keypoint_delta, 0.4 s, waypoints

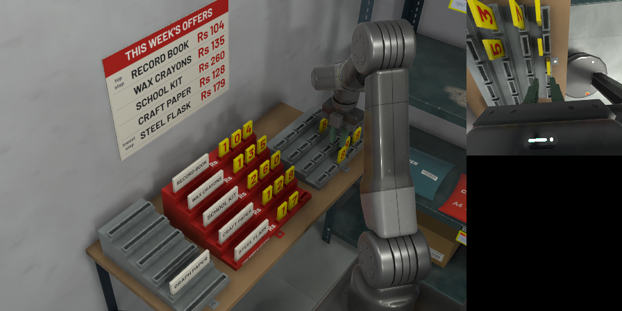R 303 1019 1208, -1 100 0, 77 0 -64, 22. Base. Camera 1129, 0 67 75, 100 0 0

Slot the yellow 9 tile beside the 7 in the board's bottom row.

R541520552500499501500499501 B500500500
